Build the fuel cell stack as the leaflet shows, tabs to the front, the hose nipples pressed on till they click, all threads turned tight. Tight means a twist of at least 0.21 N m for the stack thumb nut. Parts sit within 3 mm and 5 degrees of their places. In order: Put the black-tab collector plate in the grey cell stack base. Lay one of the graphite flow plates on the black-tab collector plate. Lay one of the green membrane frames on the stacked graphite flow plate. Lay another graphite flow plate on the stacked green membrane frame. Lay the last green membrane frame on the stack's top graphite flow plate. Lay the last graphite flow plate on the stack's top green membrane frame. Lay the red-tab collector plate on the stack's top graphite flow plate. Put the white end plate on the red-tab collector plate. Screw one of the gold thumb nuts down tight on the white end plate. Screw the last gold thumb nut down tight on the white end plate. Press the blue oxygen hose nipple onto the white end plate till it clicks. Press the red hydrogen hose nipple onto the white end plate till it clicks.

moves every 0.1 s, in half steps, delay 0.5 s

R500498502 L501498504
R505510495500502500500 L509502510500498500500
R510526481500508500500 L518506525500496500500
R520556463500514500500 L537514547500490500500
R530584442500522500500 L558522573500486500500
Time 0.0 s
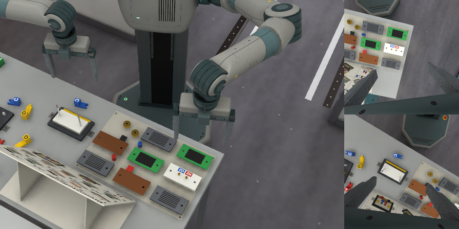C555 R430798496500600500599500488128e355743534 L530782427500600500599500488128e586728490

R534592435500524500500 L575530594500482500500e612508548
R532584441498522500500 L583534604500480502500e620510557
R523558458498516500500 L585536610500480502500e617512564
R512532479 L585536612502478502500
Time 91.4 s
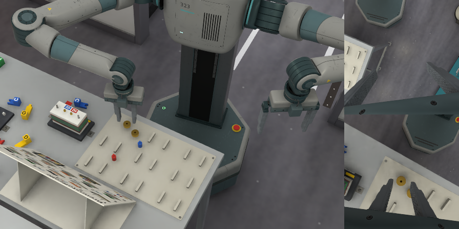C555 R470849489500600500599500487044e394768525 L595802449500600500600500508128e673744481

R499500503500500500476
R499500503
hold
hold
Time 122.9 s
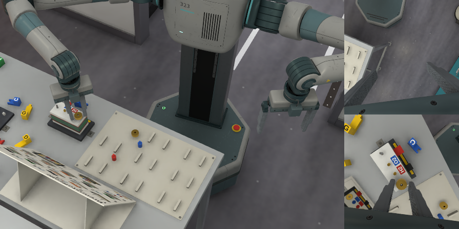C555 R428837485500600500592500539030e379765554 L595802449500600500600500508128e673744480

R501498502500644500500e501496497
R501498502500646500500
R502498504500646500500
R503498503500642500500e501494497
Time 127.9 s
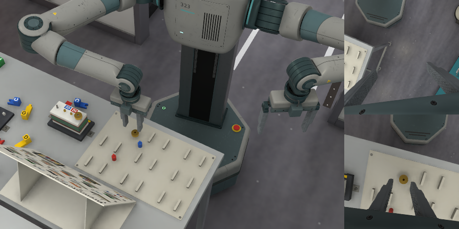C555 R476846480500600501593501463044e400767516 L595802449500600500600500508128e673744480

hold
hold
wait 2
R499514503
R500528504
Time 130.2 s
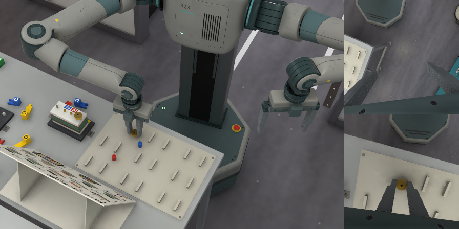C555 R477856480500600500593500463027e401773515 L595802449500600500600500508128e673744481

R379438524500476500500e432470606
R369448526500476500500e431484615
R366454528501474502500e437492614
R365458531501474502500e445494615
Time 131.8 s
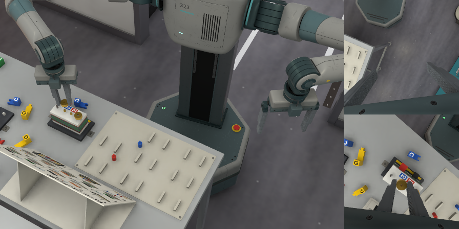C555 R414830494500600500600500505027e376764569 L595802449500600500600500508128e673745481

hold
hold
hold
hold
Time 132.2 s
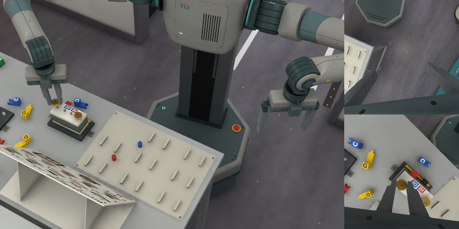C555 R407832496500600501600500509027e375766574 L594802449500600500600500508128e673745481

hold
R503498501
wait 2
R503498501
R504498500
R504500500
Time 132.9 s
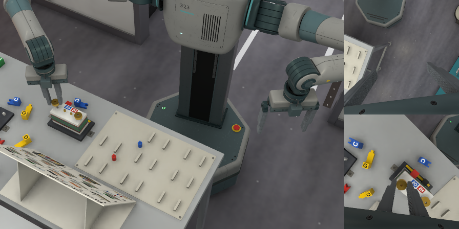C555 R407832496500600500600500509027e375767575 L595802449500600500600500508128e673745481

R504504500
R503508501
R501512502
R501512502
R501514502
R501498502
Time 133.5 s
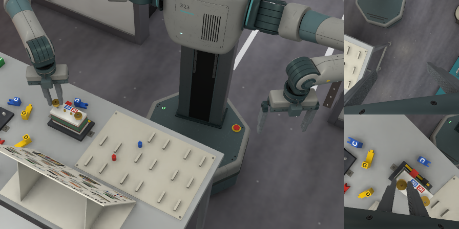C555 R408832496499600500600501509027e375767574 L595802449500600500600500508128e673745481

hold
hold
hold
hold
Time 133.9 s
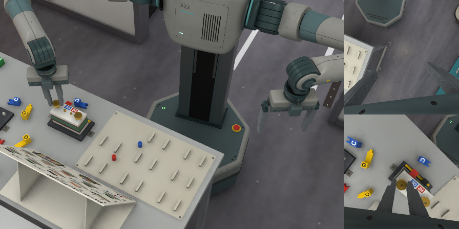C555 R408833496499600500600501509027e375767574 L595802449500600500600500508128e673745480

hold
hold
R500496504
R498496505
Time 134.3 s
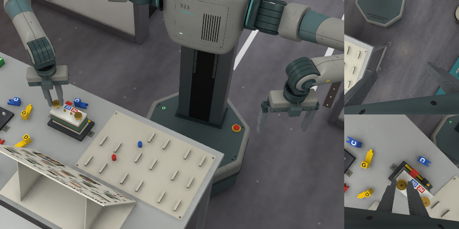C555 R408833495500600500600500509027e375767574 L594802449500600500600500508128e673745480

R498500505
R500506504
R501510502
R501512502
R501512502
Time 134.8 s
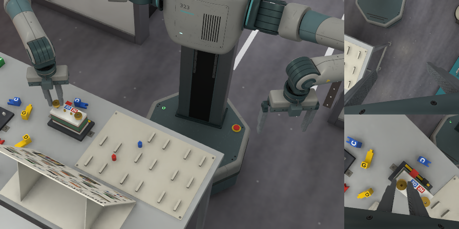C555 R408833496500600500600500509027e375767574 L595802449500600500600500508128e673745481

R501512502
R501510502
hold
hold
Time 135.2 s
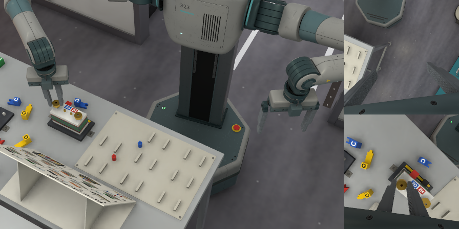C555 R407834496500600500600501509027e375767575 L595802449500600500600500508128e673745481

hold
R501502502500544500500
R501502502500590500500
R501502502500628500500e500500496
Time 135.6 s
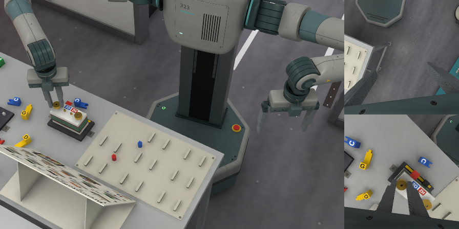C555 R408836496500600500600500509027e375768575 L595802449500600500600500508128e673745481

R501502502500642500500
R501502502500646500500
R501502502500648500500e501494497
R501502502500648500500
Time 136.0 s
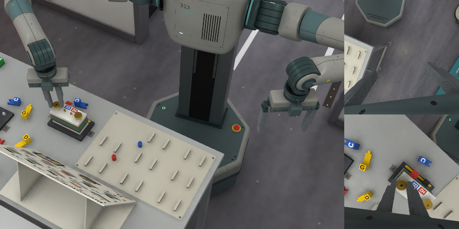C555 R408836496500600500600500500027e375768575 L595802449500600500600500508128e673745480

R501502502500648500500
R501502502500648500500
R501502502500648500500
R501502502500648500500e499500498
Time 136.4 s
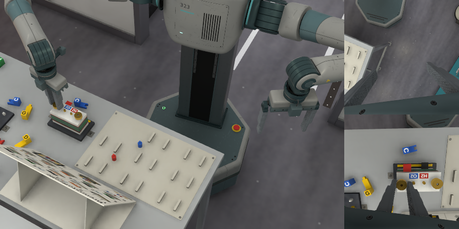C555 R408836496500600500573500432027e375768575 L595802449500600500600500508128e673744480

R501502502500648500500
R501502502500648500500
R501502502500648500500e500494500
R501502502500648500500
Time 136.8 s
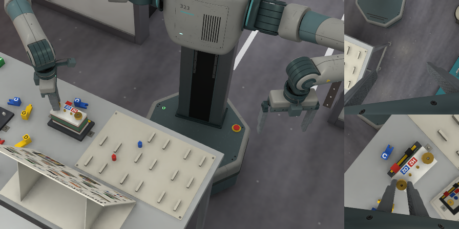C555 R408836496500600500492500400027e375768574 L595802449500600500600500508128e673745481

R502502504500648500500
R502502504500650500500
R502502504500650500500
R502502504500648500500e501494497
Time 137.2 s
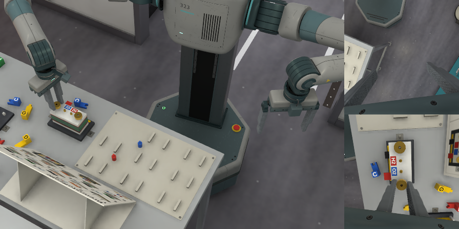C555 R408836496500600500423500436027e375768574 L595802449500600500600500508128e673745480

R502502504500648500500
R502502504500648500500
R502502504500648500500
R502502504500648500500
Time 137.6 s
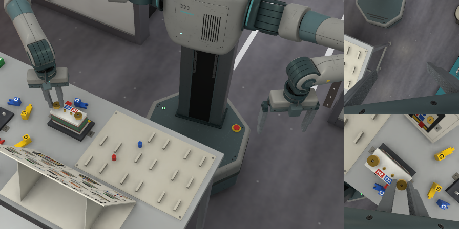C555 R408836496500600500400500501027e375767575 L595802449500600500600500508128e673745481

R502502504500648500500e500500496
R502502504500648500500
R502502504500648500500
R501502502500648500500e500498496
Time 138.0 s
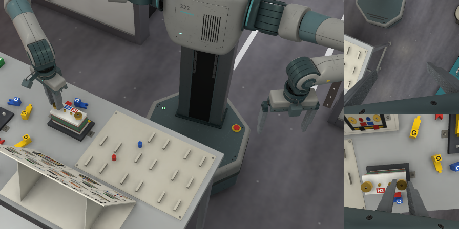C555 R407836496500600500431500573027e375767575 L595802449500600500600500508128e673745481

R501502502500642500500
R501502502500604500500
R501502502500562500500
hold
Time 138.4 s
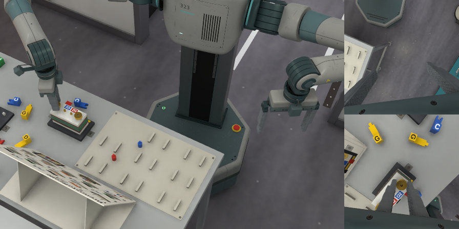C555 R407836496500600500504500600027e375767575 L595802449500600500600500508128e673745481

hold
hold
hold
R501498502
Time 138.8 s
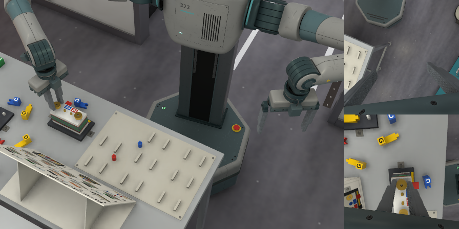C555 R407836496500600500567500574027e375767575 L595802449500600500600500508128e673744480

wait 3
R501500502500454500510
R501502502500408500509
R501502502500370500500
R501500502500356500500e500502496
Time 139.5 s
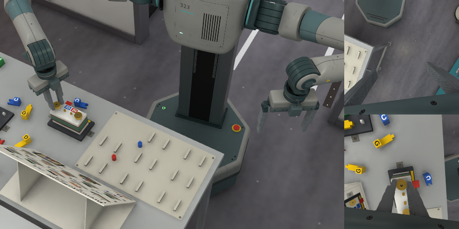C555 R407836496500600500572500569027e375767575 L595802449500600500600500508128e673744480

R501498502500352500500
R501498502500350500500
R501498502500350500500e501496497
R501498502500350500500
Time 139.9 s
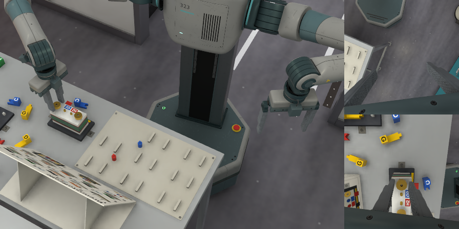C555 R408837496500600500551500586036e375767575 L595802449500600500600500508128e673744480

R501498502500350500500
R501496502500350500500
R501498502500350500500
R501498502500350500500e500502496
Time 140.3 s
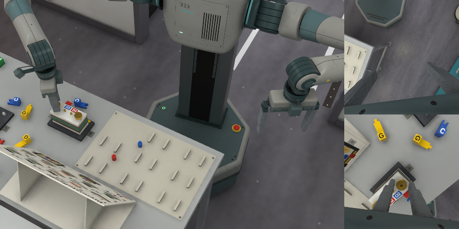C555 R408837496500600500464500593036e375768575 L595802449500600500600500508128e673744480

R501498502500350500500
R501498502500350500500
R501498502500350500500e501496497
R502498504500350500500
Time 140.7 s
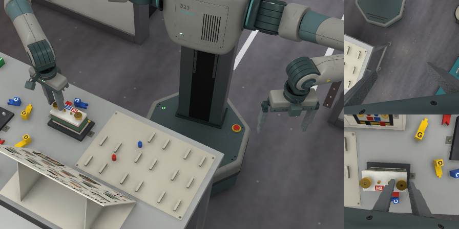C555 R407837496500600500412500547036e375768575 L595802449500600500600500508128e673745481

R501498502500350500500
R501496502500350500500
R501498502500350500500
R501498502500350500500e500500496
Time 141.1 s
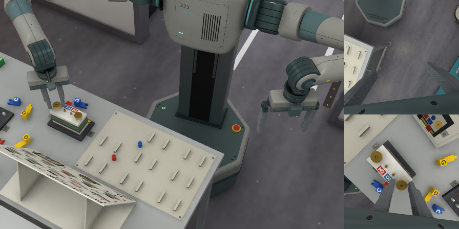C555 R407836496500600500406500467036e375768575 L595802449500600500600500508128e673744480

R501498502500350500500
R501498502500350500500
R501498502500348500500
R501498502500348500500e502496495
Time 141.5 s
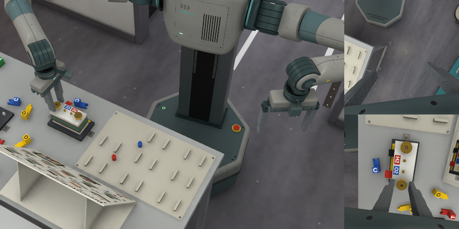C555 R407836496500600500469500405036e375768575 L595802449500600500600500508128e673745481

R501498502501350502500
R501498502501350502500
R501496502500350500500
R501496502500358500500
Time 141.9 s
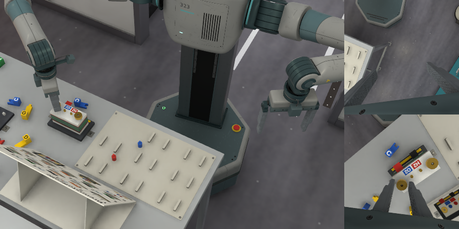C555 R408836496500600500539500408036e375768575 L595802449500600500600500508128e673744480

R501498502500396500500
R501498502500440500480
hold
R501498502500500500500
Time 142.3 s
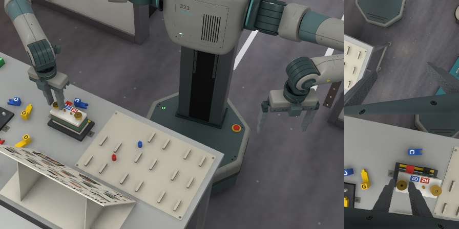C555 R408836496500600500594500466036e375768575 L595802449500600500600500508128e673745481

R501498502500544500500e500494496
R501498502500590500500
R501498502500626500500
R501498502500642500500
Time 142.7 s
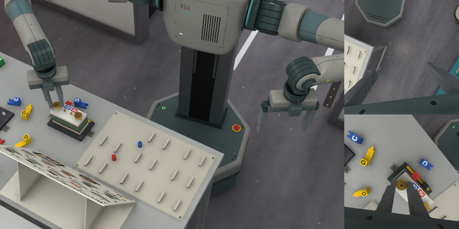C555 R408836496500600500598500521027e375769575 L595802449500600500600500508128e673745481

R501498502500648500500e501494497
R501498502500650500500
R501498502500650500500
R501498502500650500500
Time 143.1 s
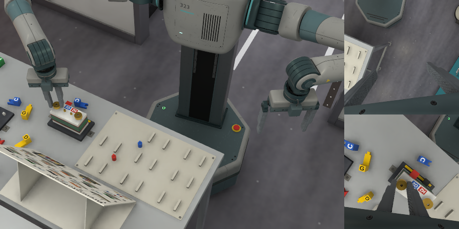C555 R408836496500600500600500495027e375769575 L594802449500600500600500508128e673744480

R501498502500650500500
R501498502500650500500e500498496
R501498502500650500500
R501498502500650500500
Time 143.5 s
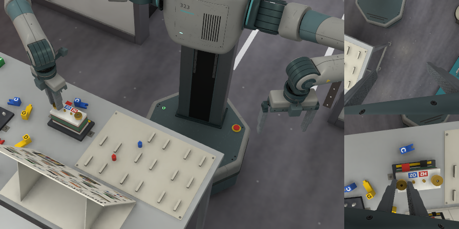C555 R408836496500600500566500425027e375768575 L595802449500600500600500508128e673744480

R499498503500650500500e501492497
R499498503500650500500
R499498503500650500500
R501498502500652500500
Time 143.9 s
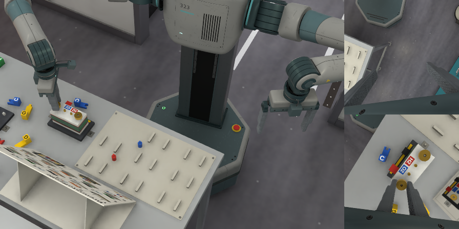C555 R408836496500600500490500401027e375769575 L595802449500600500600500508128e673744481

R502498504500652500500
R502498504500652500500e500500496
R502498504500650500500
R502498504500650500500
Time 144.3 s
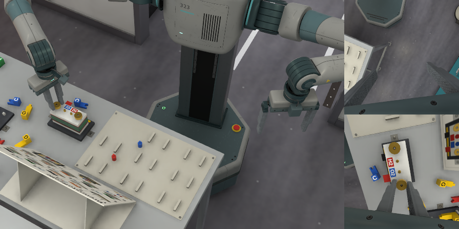C555 R408836496500600500415500448027e375768575 L595802449500600500600500508128e673745481

R502498504500650500500e501492497
R502498504500650500500
R502498504500650500500
R502498504500650500500
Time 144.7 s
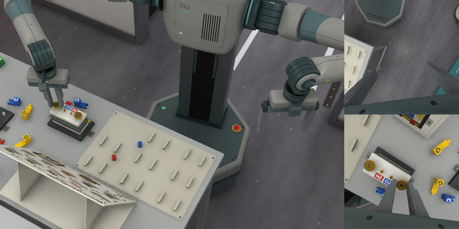C555 R408836496500600500402500517027e375768575 L594802449500600500600500508128e673744481

R502498504500650500500
R502498504500650500500e500498496
R502498504500650500500
R501498502500644500500
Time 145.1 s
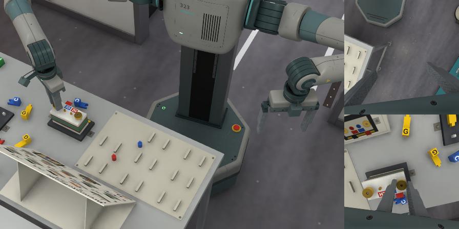C555 R407836496500600500445500584027e375767575 L595802449500600500600500508128e673744481

R501498502500606500500
hold
hold
hold
